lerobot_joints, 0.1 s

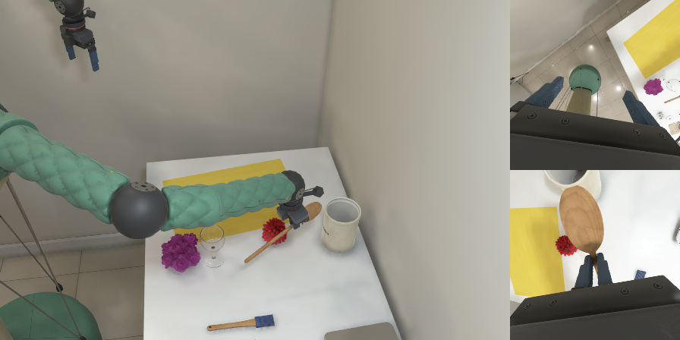R joints 11 94 -38 87 99 -49 16, 598 -875 241, 25 1 -97, -39 -91 -11, 10. L joints 140 15 -128 125 -53 52 -101, 542 -44 537, 0 0 -100, 0 -100 0, 110. Torso joints 857. Camera -340 -1418 1446, 59 44 -67, 60 -80 1
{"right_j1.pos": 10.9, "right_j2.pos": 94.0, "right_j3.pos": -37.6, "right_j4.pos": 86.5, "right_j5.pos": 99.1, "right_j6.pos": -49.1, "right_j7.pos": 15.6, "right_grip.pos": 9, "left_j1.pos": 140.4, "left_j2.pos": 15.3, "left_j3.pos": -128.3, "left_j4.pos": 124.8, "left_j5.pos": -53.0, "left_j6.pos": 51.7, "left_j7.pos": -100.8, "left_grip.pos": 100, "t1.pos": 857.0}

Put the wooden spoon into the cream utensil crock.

{"right_j1.pos": 13.1, "right_j2.pos": 92.9, "right_j3.pos": -35.6, "right_j4.pos": 85.4, "right_j5.pos": 99.3, "right_j6.pos": -46.2, "right_j7.pos": 7.8, "right_grip.pos": 0, "left_j1.pos": 140.4, "left_j2.pos": 15.3, "left_j3.pos": -128.3, "left_j4.pos": 124.8, "left_j5.pos": -53.0, "left_j6.pos": 51.7, "left_j7.pos": -100.8, "left_grip.pos": 100, "t1.pos": 857.0}
